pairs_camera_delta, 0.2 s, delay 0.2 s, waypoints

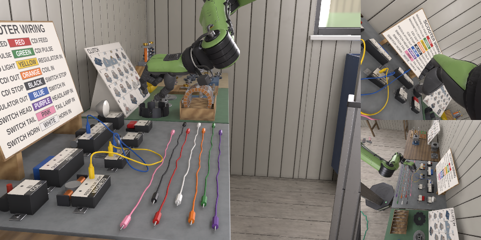R -73 -70 869, -33 64 69, -89 -45 -1, 8, tips 15 30 124, 15 64 125, 6 43 74, -10 40 66. Base. Camera 358, 0 -96 -28

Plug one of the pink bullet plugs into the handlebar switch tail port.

position x=-1 y=+40 z=+12 rotation rx=-0.3 ry=+0.0 rz=+0.2 grip=+1 thumb thumb_x=+0 thumb_y=-1 thumb_z=+0 index index_x=+0 index_y=+1 index_z=+0 middle middle_x=+0 middle_y=+0 middle_z=+0 ring ring_x=+0 ring_y=+0 ring_z=+0
